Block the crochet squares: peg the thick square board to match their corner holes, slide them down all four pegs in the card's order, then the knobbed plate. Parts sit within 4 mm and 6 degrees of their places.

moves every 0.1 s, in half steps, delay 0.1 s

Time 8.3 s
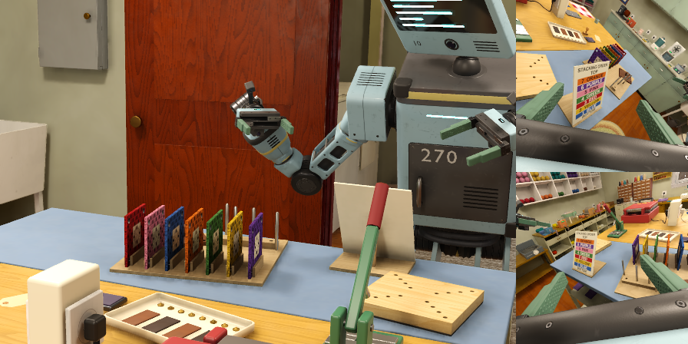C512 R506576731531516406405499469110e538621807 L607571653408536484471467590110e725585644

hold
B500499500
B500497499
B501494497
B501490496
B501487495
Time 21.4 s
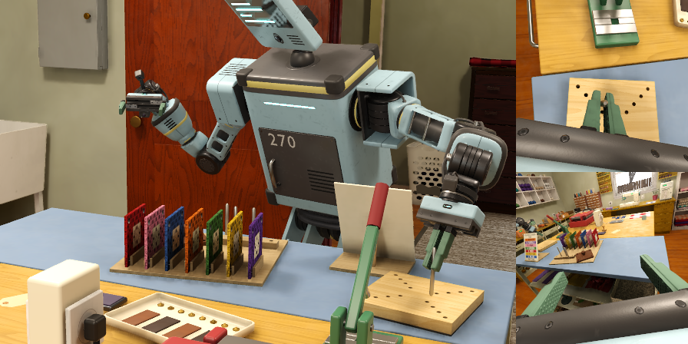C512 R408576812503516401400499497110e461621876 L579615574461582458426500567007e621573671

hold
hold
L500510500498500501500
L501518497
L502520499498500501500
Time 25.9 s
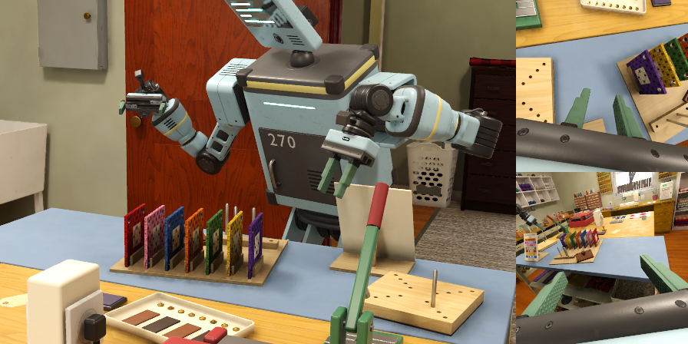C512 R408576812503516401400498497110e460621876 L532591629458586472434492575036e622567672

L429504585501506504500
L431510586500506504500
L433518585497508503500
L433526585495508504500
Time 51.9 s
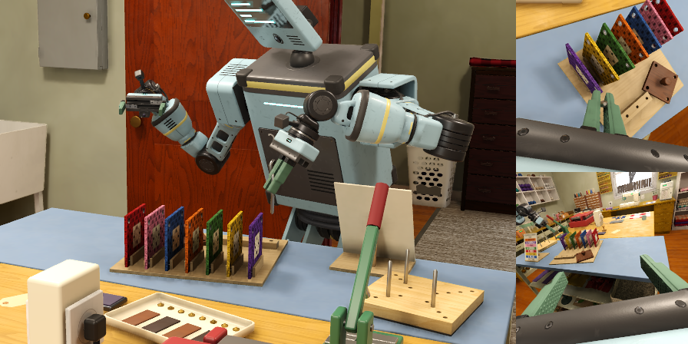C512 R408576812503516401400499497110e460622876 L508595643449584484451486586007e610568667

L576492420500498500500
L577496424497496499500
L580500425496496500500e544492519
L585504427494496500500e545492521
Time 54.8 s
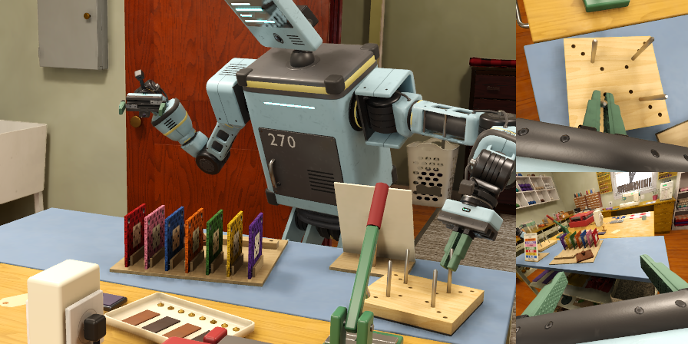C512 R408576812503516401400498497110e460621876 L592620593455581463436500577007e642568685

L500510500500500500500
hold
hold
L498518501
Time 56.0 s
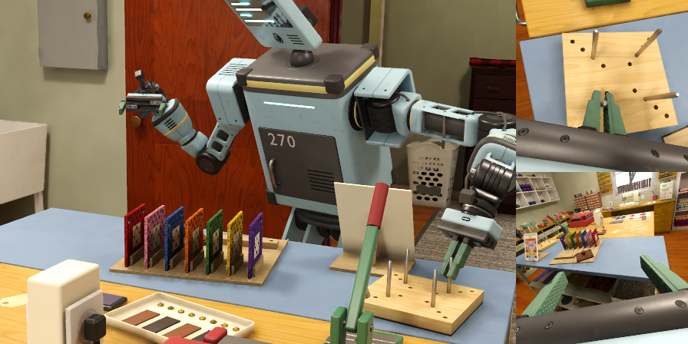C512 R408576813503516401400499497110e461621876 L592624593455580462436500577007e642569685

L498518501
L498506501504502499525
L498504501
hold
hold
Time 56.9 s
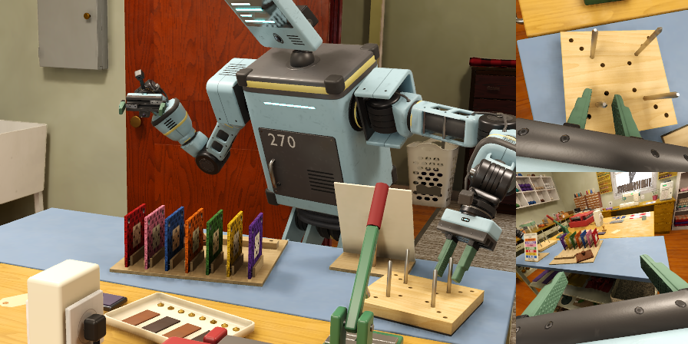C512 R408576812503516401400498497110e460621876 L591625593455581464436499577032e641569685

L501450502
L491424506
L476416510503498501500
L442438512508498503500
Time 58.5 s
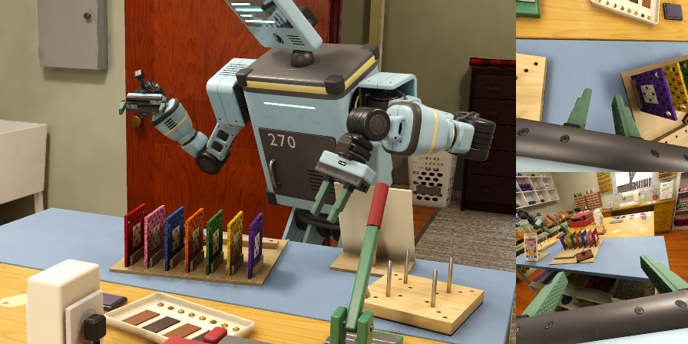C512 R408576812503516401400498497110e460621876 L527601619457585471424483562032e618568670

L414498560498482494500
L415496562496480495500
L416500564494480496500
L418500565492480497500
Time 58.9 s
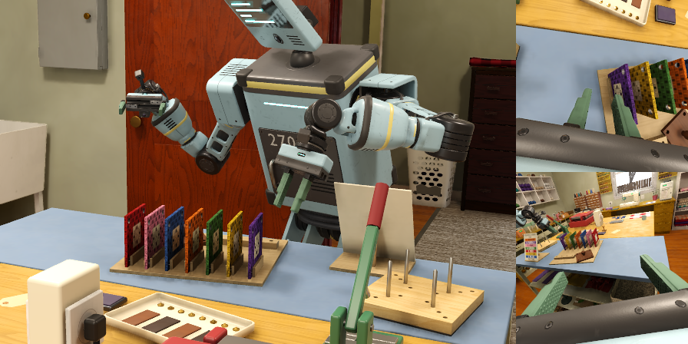C512 R408576812503516401400498497110e460622876 L509601633465586463415488551032e603568665

L419500567490480497500
L420504569490478496500e397496492
L421508566488478496500e390494499
L420508564486480497500
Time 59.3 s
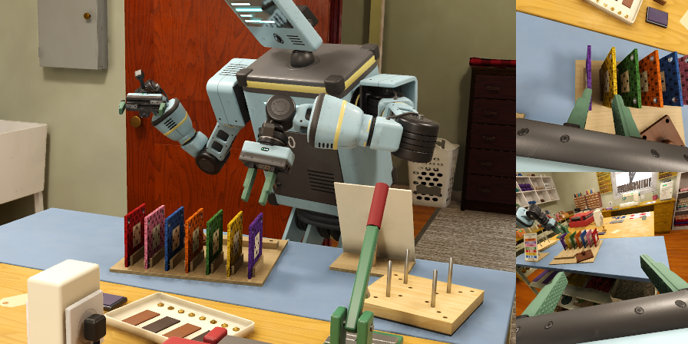C512 R408576812503516401400498497110e461621876 L492602648474583451408493538032e581568663

L420512564484482498500
L418516565482482499500
L417520561482484499500e382502534
L413526552483488500500e387486541
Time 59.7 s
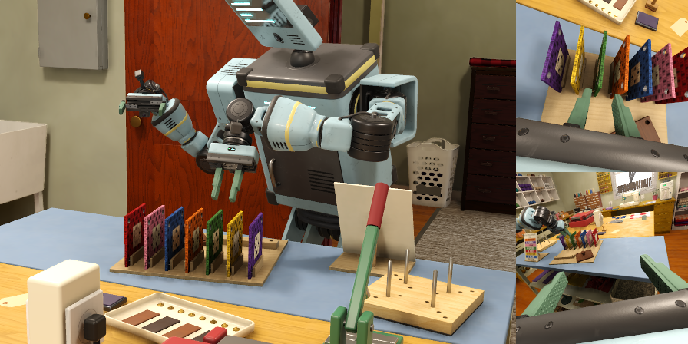C512 R408576812503516401400499497110e461621876 L474605661482577439403499526032e556569669

L414528539486490502500e398490547
L428528520490494502500e424504541
L448528504496498500500
L473518496
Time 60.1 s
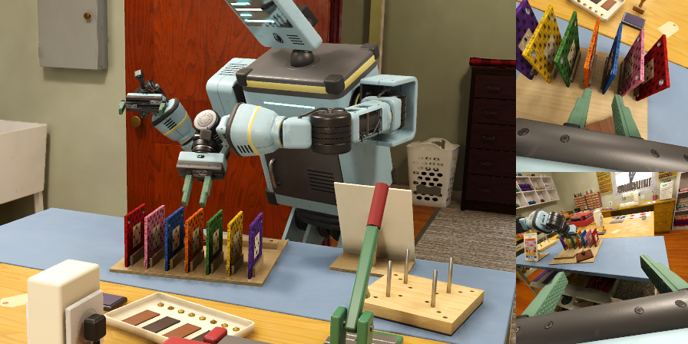C512 R408576812503516401400499497110e461621876 L459612667486572432402500521032e539569677

hold
L500500500
hold
L499504498
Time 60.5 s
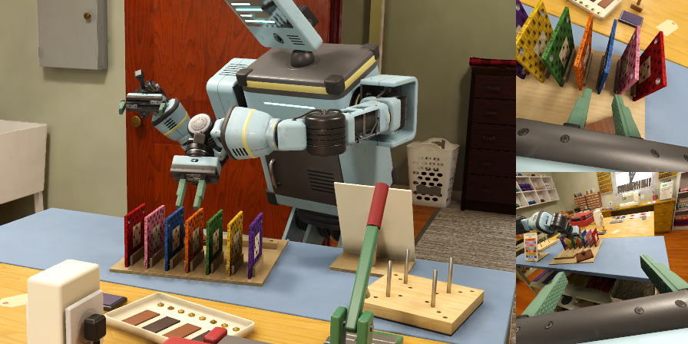C512 R408576812503516401400498497110e460621876 L458612666486572432402500521032e538569678

L496516484
L494532470
L492538458
L491536452
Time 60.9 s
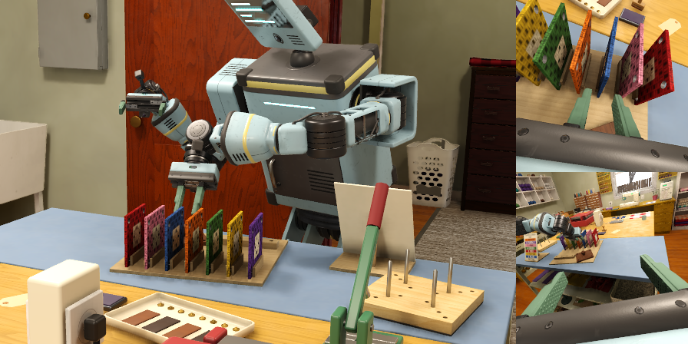C512 R408576812503516401400499497110e460621876 L456618661486572432402500521032e538572678

L490532454
L493526462
L495516478
L499504492
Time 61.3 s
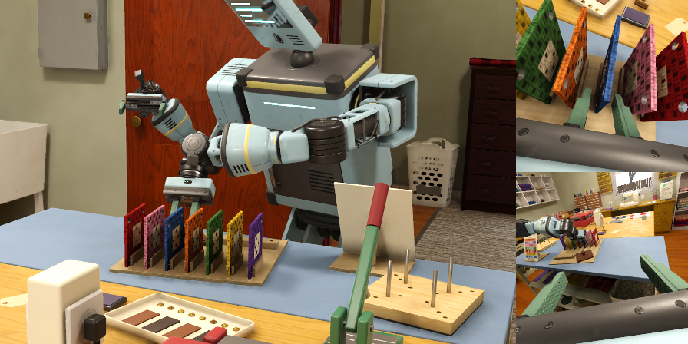C512 R408576812503516401400499497110e460621876 L455623653486572432402500521032e538574678

hold
L500498500500500500468
hold
hold
hold
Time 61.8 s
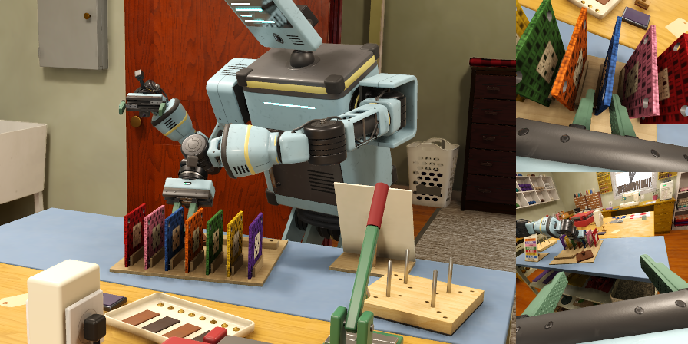C512 R408576812503516401400499497110e460621876 L455623653486572432402500521009e538574678

hold
hold
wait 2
L500476500
L500448500
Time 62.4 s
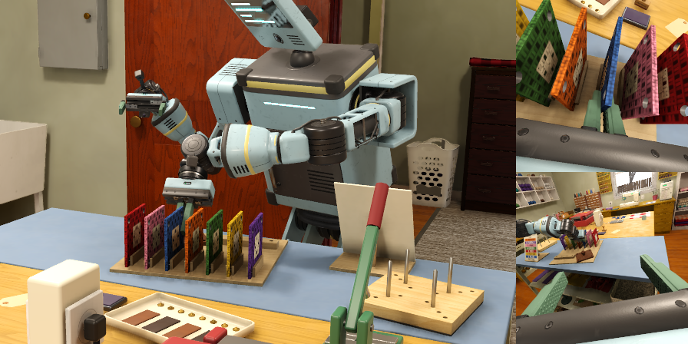C512 R408576812503516401400499497110e460621876 L455621653486572432402500521006e538574678

L500420500
L500406500
L499392498
L503392497501500502500
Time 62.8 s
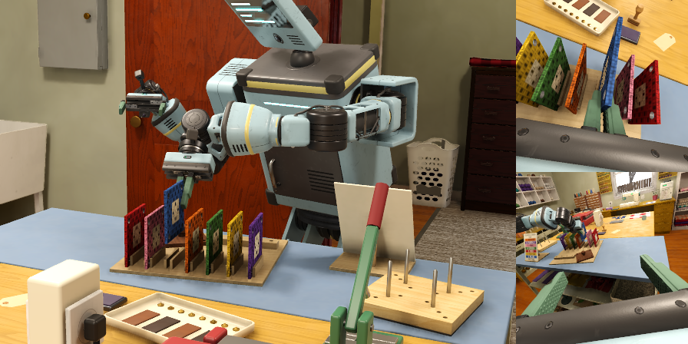C512 R408576812503516401400499497110e460621876 L455601653485572432402500521006e539564677

L519402484507500508500
L542420466514502514500
L563444449521502520500
L576466442525502524500
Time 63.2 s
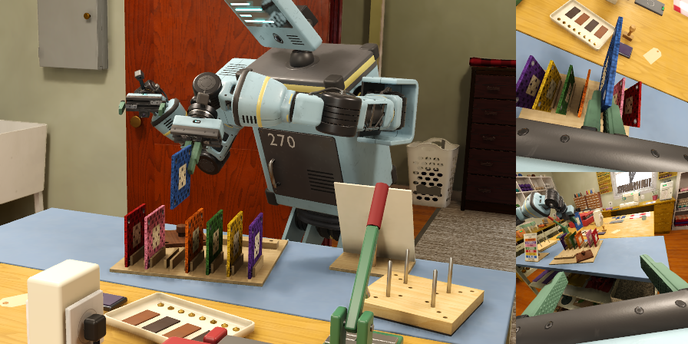C512 R408576812503516401400499497110e460621876 L463584646478576439403489522006e550557671

L583476439526504528500e623508457
L584476440525504529500
L585476444525506529500
L587482448525506529500
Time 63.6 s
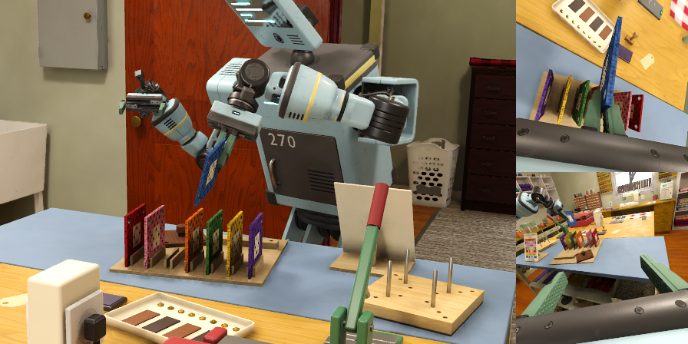C512 R408576812503516401400499497110e461621876 L481578634459580455409465521006e576560664

L589484449523506532500
L591486453522506532500
L594492456522506532500
L595496457520506533500
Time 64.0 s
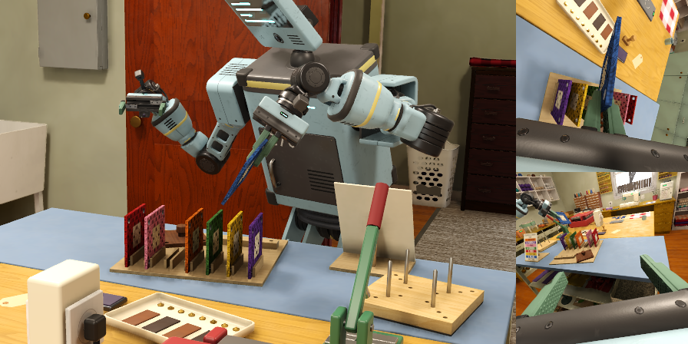C512 R408576812503516401400499497110e461621876 L500575623439574470421442517006e600566664

L598504460518506534500
L600510464516506535500
L599518467516504535500
L598526469513504533500
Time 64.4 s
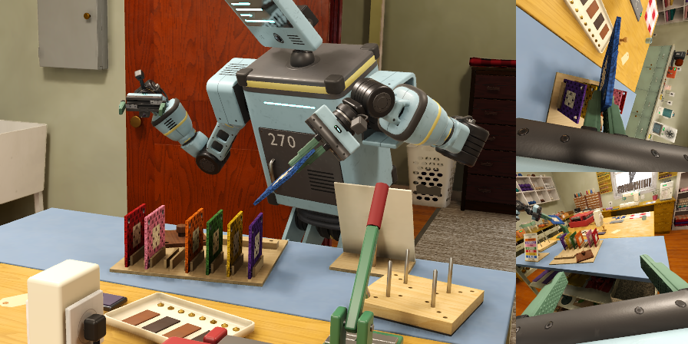C512 R408576812503516401400499497110e461621876 L521577615422559482439422511006e620572671

L597532472512502534500
L595536475509500533500
L594540477509500533500
L593544480507498534500
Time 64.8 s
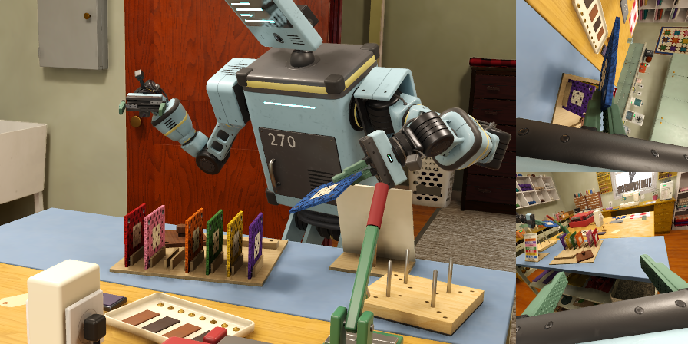C512 R408576812503516401400498497110e461621876 L542585609409540486459409505006e635575680

L591548479505496533500e539500532
L591552479504496531500
L591554479502494532500
L587556480502494532500
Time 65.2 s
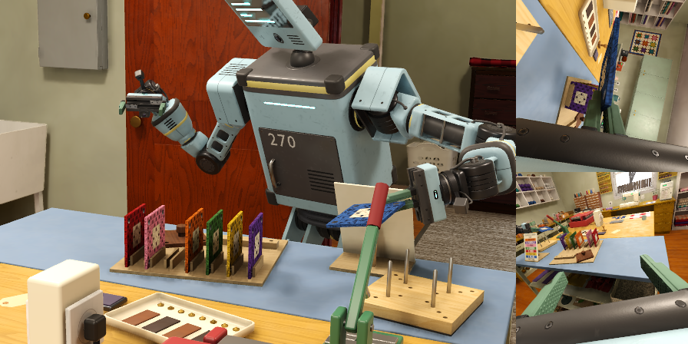C512 R408576812503516401400499497110e461621876 L562596604403518483481402501006e641576685

L586558478501494530500
L582560478502496525500
L566552482500498515500
L546538486500498506500
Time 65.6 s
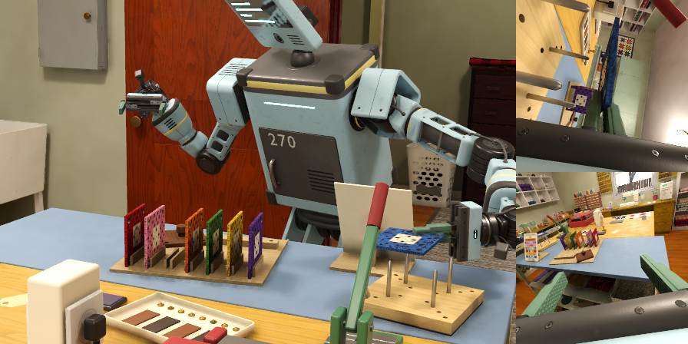C512 R408576812503516401400499497110e461621876 L580608599402501480499400500006e636587685

L522520491
L505508496501500502500
L499500498
hold
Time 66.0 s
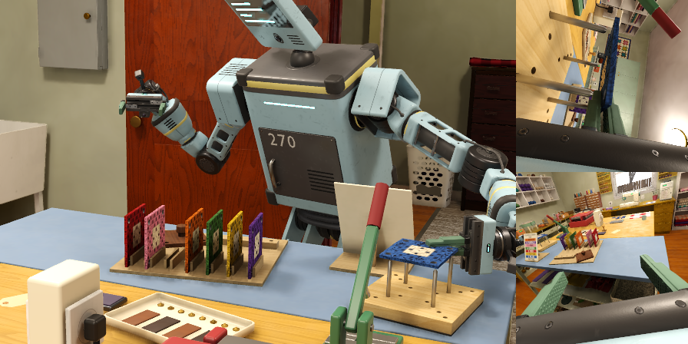C512 R408576812503516401400499497110e461621876 L583611598402500479500400500006e633590683

L501500502
L503506503
L508514503
L507520501
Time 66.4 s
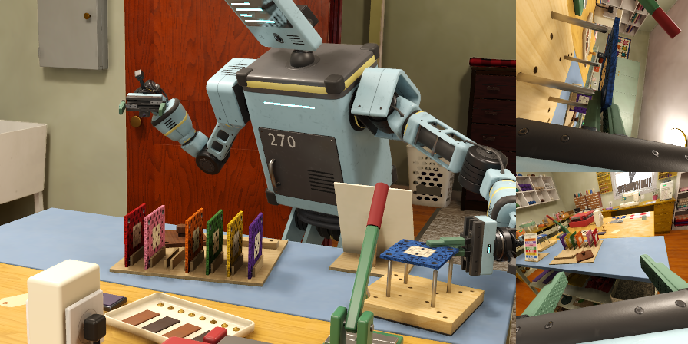C512 R408576812503516401400499497110e461621876 L584612598402500479500400500006e633590683

L502524499
L498524501
L500520500
L500512500
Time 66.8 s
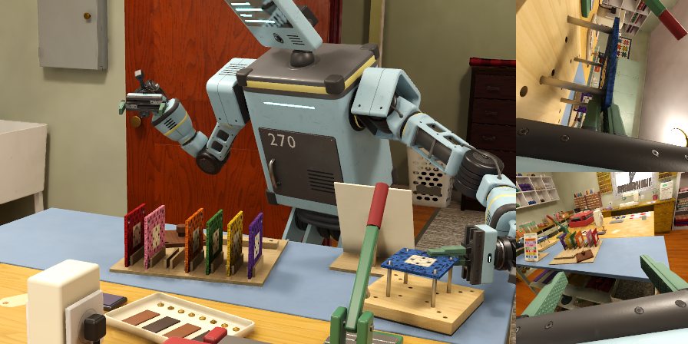C512 R408576812503516401400499497110e461621876 L584617598402500479500400500006e630593683

hold
hold
hold
L500500500500500500540
L500500500500500500540
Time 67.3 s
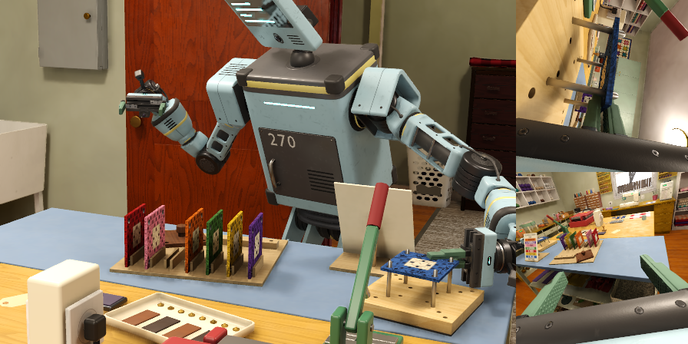C512 R408576812503516401400499497110e461621876 L584617598402500479500400500008e630593682

L500500500500500500540
L500500500500500500540
L500500500500500500533
hold
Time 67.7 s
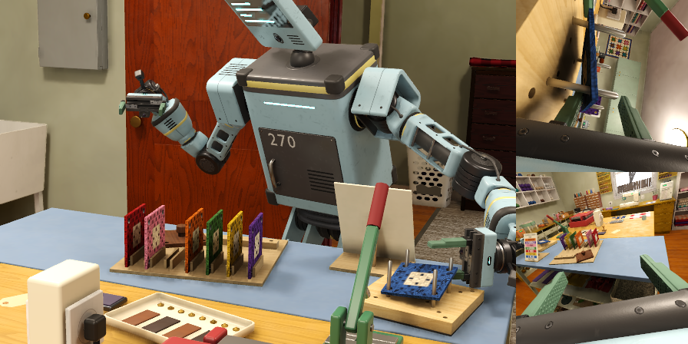C512 R408576812503516401400499497110e461621876 L584617598402500479500400500066e630593682

hold
hold
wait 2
L516500517
L530496537
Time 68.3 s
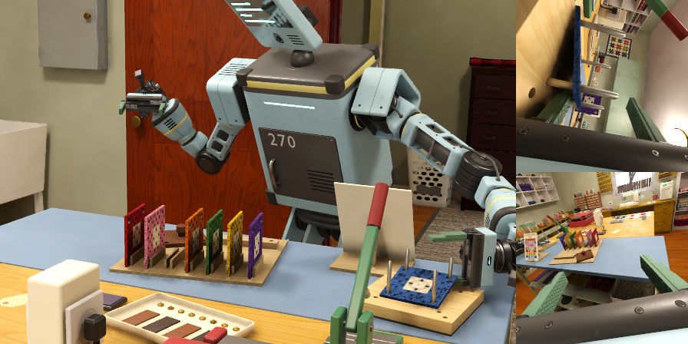C512 R408576812503516401400499497110e461621876 L584617599402500480500400500078e632593684

L540476551
L535456550499500498460
L500442526498504490460
L457442496497508482460
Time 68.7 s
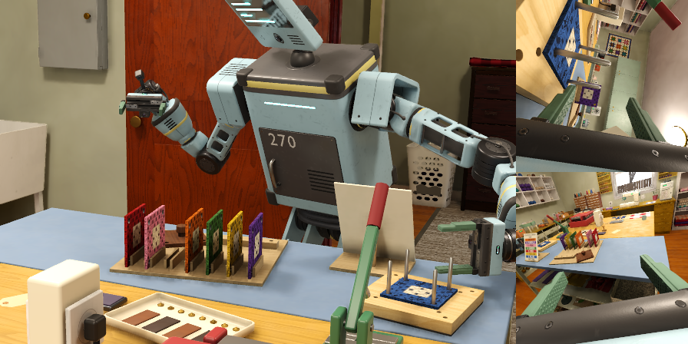C512 R409576812503516401400498497110e461621876 L591611608402502479498400500063e646579691

L430452472495512476500
L420464463493512473500
L413470466493508471500
L408470475492506469500
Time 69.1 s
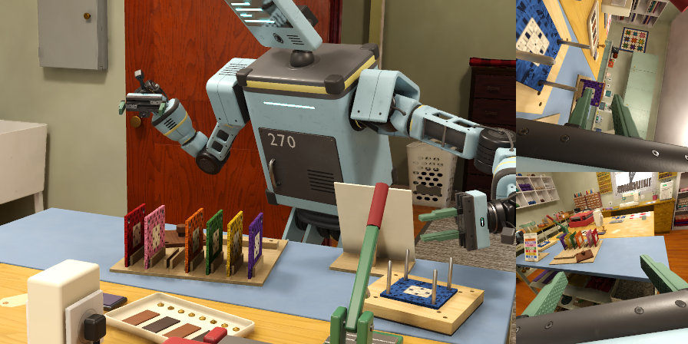C512 R408576812503516401400499497110e461621876 L576601603403518487481402505030e640580685

L404468487491504467500
L402470498490502465500
L407472509490498463500
L406476518490496463500
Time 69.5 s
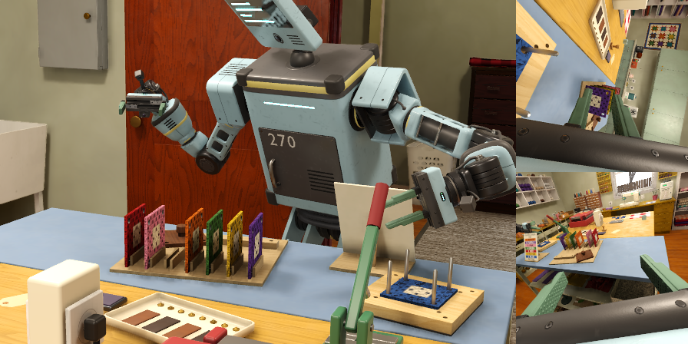C512 R408576812503516401400499497110e461621876 L555595601410541487458410512030e633577679

L411478530490494463500
L412482538490494463500
L417484546490492465500
L421490551488492466500
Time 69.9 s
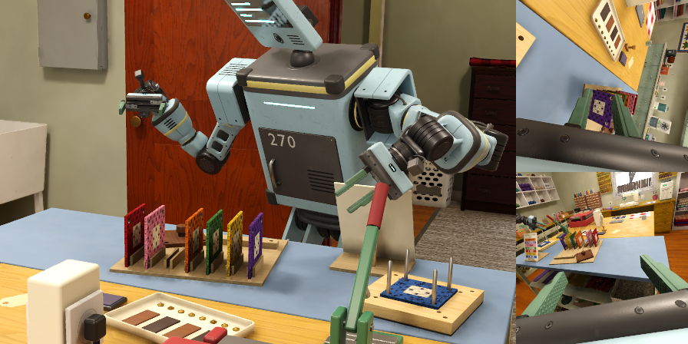C512 R408576812503516401400499497110e461621876 L536590609424562480435426517030e627574675

L426494558488490466500
L428496563487490467500
L433500568487490467500
L436506571485490467500e430488472
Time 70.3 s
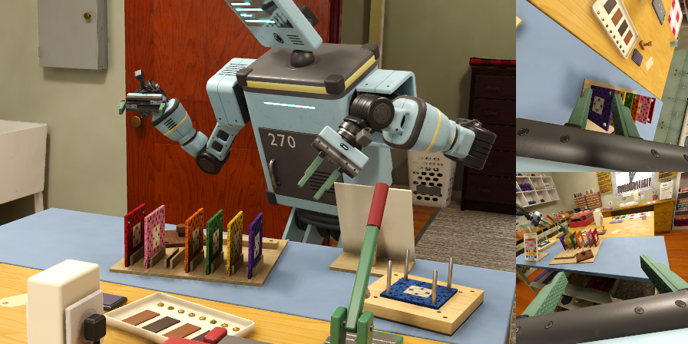C512 R408576812503516401400499497110e461621876 L520589622443576469418446518030e616572669

L441512573483492468500
L444518576483492468500
L450530580481494469500
L457536580477496470500
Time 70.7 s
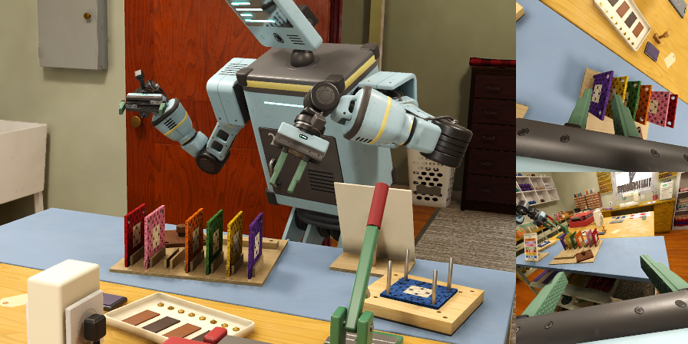C512 R408576812503516401400499497110e461621876 L508592638464582456407469518030e598571664

L465544574474498474500
L470552570473498476500
L467562563474500478500e418508501
L458564551475502482500e417486503
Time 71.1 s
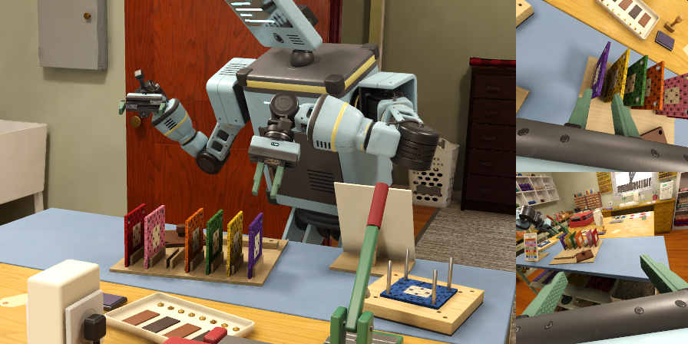C512 R408576812503516401400499497110e461621876 L500603654481577440402491519030e581574664

L457552528485502489500e431478504
L458538508493502494500e448490506
L474522500
L490506497500500500500
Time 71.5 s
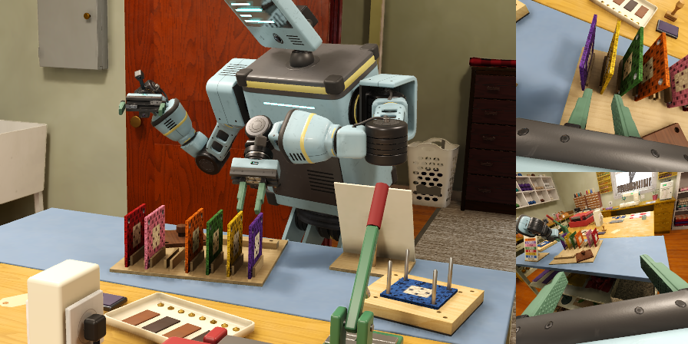C512 R408576812503516401400499497110e460622876 L491613659486572432402500521030e569571665

hold
L500500500
L500500500
L498512486
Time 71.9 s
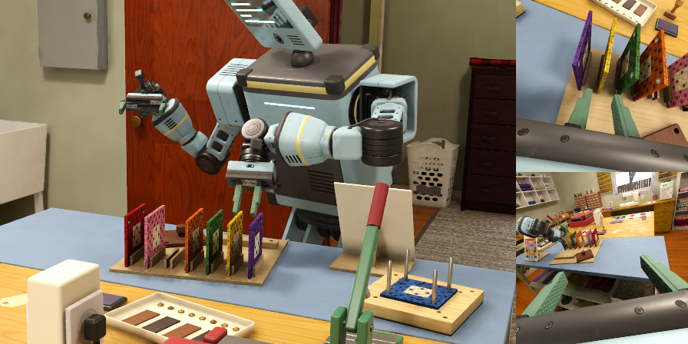C512 R408576812503516401400498497110e460622876 L491613659486572432402500521030e569572665

L496526469
L494534457
L492534454
L491530456
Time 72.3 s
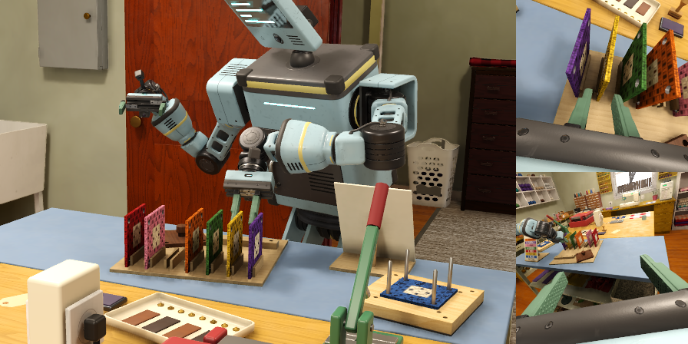C512 R408576812503516401400499497110e460622876 L490619651486572432402500521030e570574665

L493526462
L495516478
L499504492
hold
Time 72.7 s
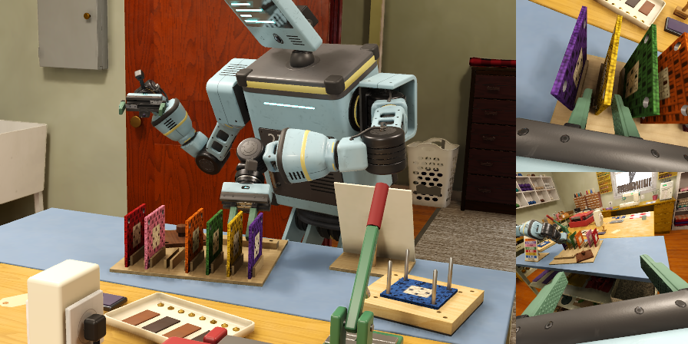C512 R408576812503516401400499497110e460622876 L488623645486572432402500521030e571576665

L500498500500500500470
hold
hold
hold
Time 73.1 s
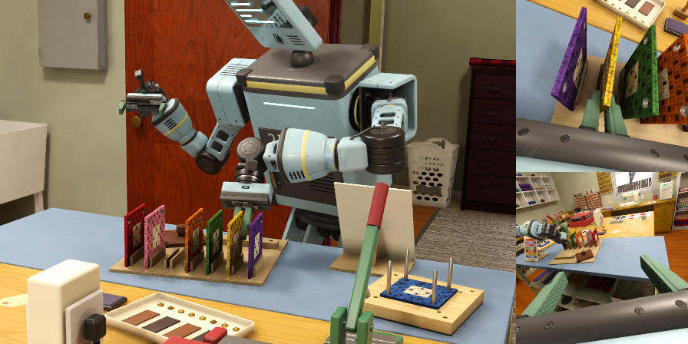C512 R408576812503516401400499497110e460622876 L488623645486572432402500521006e571576665

hold
hold
L500476500
L500448500
L500420500e502456495
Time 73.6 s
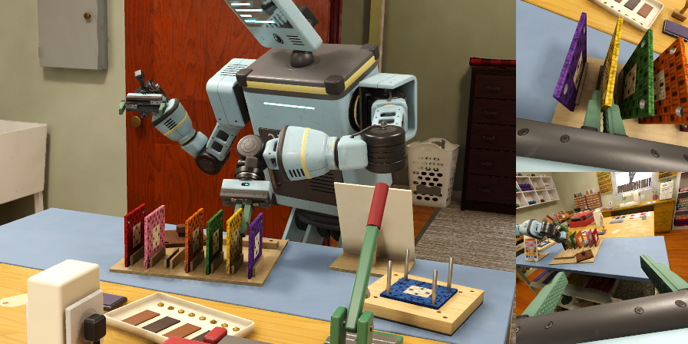C512 R408576812503516401400499497110e460622876 L488617645485572432402500521006e571573665

L500406500e500448496
L499394498e499444498
L500392496501500502500
L506400478507500508500
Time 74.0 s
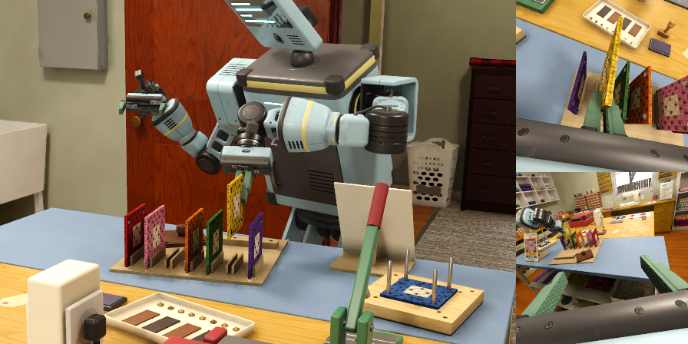C512 R408576812503516401400498497110e461621876 L488596645485572432402499521006e571562664

L518418458514502514500
L527440438520504522500
L535460426524504527500
L541472421526506528500
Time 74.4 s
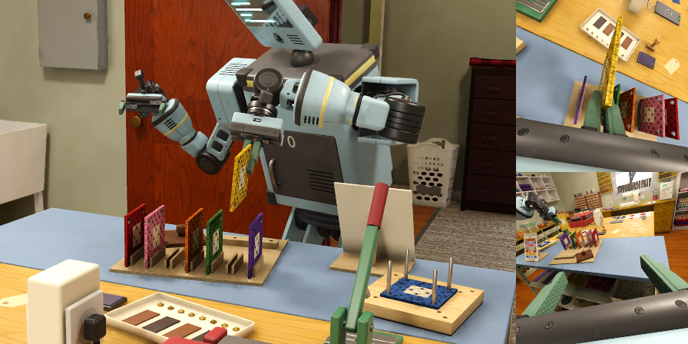C512 R408576812503516401400499497110e461621876 L494582633473578443404482522006e583559663

L544472422525506531500
L549470424522508532500
L557472427520508533500
L566476433518510534500
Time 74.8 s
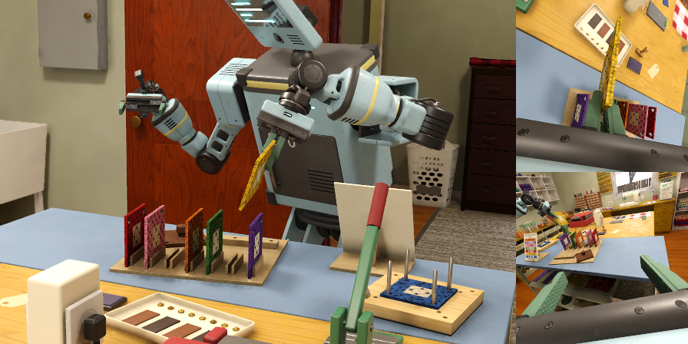C512 R408576812503516401400499497110e461621876 L504575617452578459412457522006e598562664

L572482439518510534500e568512514
L578490447516510535500
L583498456514510535500
L588508462512510536500
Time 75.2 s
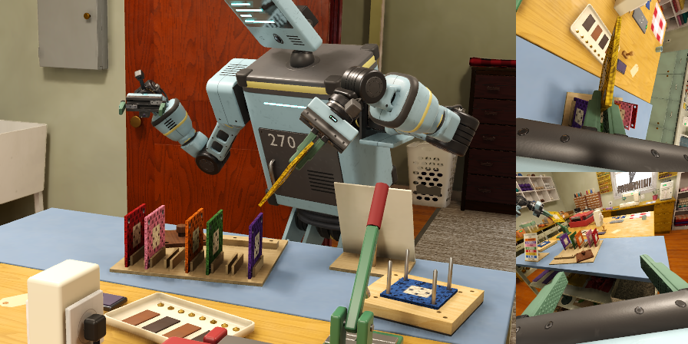C512 R408576812503516401400499497110e460622876 L521573605431567473428434522006e612565667

L591518470512508536500
L591528480514506535500
L592536487512504536500
L590546494512502536500
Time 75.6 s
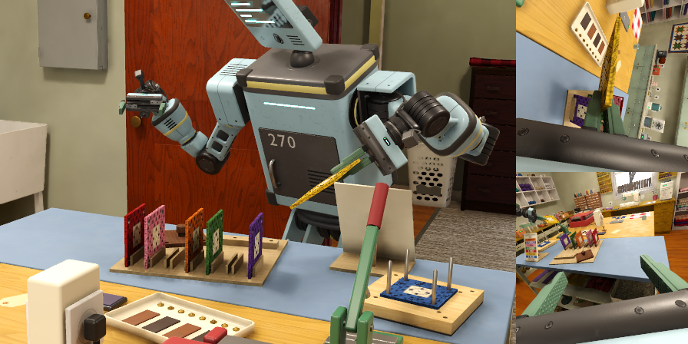C512 R408576812503516401400498497110e460622876 L541578600414548481449416518006e626572674

L590552498513500538500
L587556502511498539500
L586560504510496537500
L585564507512496534500
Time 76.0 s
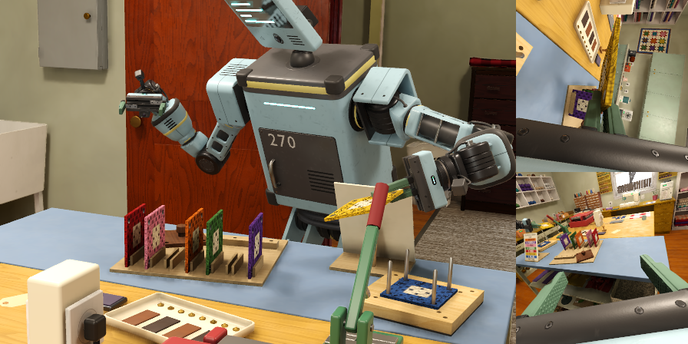C512 R408576812503516401400499497110e460622876 L560590599405525483473404509006e637576682

L581564508512494534500
L581566504509494533500
L577566499507494529500
L562558494506496519500
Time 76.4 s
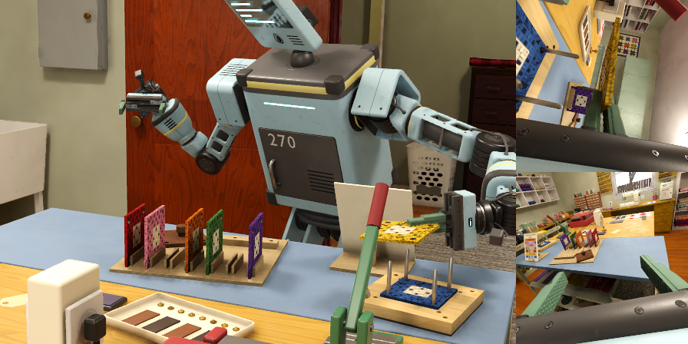C512 R408576812503516401400499497110e460622876 L578604600402503480496400501006e639584685

L545542488
L522522491501500502500
hold
hold
